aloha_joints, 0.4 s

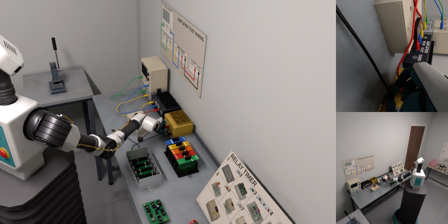R joints 38 2 50 10 -37 -73, 691 -279 30, 49 -50 -71, 64 76 -9, 2, tips 18 34 106, 19 57 108, 6 44 65, -10 42 58, -22 41 53. Torso joints 451. Base. Camera -593 -932 1207, 73 36 -58, 47 -88 3
[0.659, 0.042, 0.873, 0.172, -0.642, -1.273, 0.02, 0.018, 0.034, 0.106, 0.019, 0.057, 0.108, 0.006, 0.044, 0.065, -0.010, 0.042, 0.058, -0.022, 0.041, 0.053, 0.451, 0.000, 0.000, 0.000]

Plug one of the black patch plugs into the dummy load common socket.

[0.702, 0.057, 0.809, 0.210, -0.618, -1.314, 0.00, 0.018, 0.037, 0.105, 0.019, 0.054, 0.106, 0.006, 0.045, 0.065, -0.011, 0.041, 0.057, -0.021, 0.041, 0.053, 0.451, 0.000, 0.000, 0.000]
